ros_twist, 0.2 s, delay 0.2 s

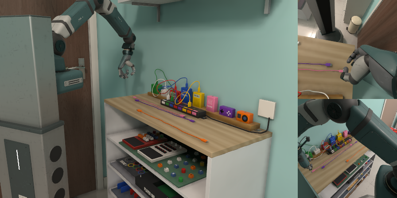R 580 -93 133, 7 -53 -85, -46 74 -49, 8, tips 17 31 106, 18 64 108, 7 44 74. Base. Camera -772 -816 376, 89 39 -24, 41 -91 1

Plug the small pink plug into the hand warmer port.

twist: {linear: {x: 0.025, y: 0.014, z: -0.021}, angular: {x: 0.23, y: 0.25, z: 0.60}}
gripper: {position: 0.008}
thumb: {thumb_x: 0.000, thumb_y: 0.000, thumb_z: 0.000}
index: {index_x: 0.000, index_y: 0.000, index_z: 0.000}
middle: {middle_x: 0.000, middle_y: 0.000, middle_z: 0.000}
cmd_vel: {linear: {x: 0.000, y: 0.000}, angular: {z: 0.00}}
